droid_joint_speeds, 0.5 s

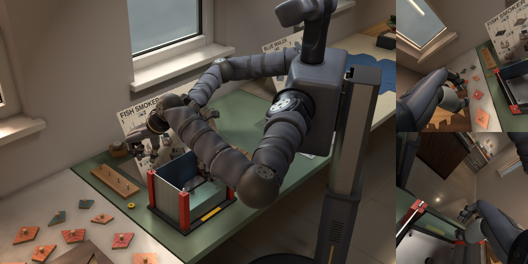R joints 79 -6 -92 85 113 -62 -69, 310 211 177, 1 16 -99, -85 53 8, 23, tips 15 28 124, 23 66 125, 6 65 125, -10 40 66, -21 39 59. L joints 59 93 -42 123 86 -69 23, 441 380 331, -1 0 -100, -99 17 1, 22, tips 15 -28 124, 24 -66 125, 7 -66 125, -10 -40 66, -22 -39 60. Torso joints 759. Base. Camera -74 1307 1062, 30 -79 -53, -94 -35 -1

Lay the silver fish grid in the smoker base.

[0.03, 0.00, 0.03, 0.02, 0.01, -0.02, 0.03, 0.74, -0.002, -0.005, 0.000, 0.001, 0.004, 0.000, 0.000, 0.006, 0.000, 0.000, 0.000, 0.000, 0.000, 0.000, 0.000, 0.00, 0.00, 0.00, 0.00, 0.00, 0.00, 0.00, 0.77, 0.000, 0.000, 0.000, 0.000, 0.000, 0.000, 0.000, 0.000, 0.000, 0.000, 0.000, 0.000, 0.000, 0.000, 0.000, 0.000, 0.000, 0.000, 0.000]
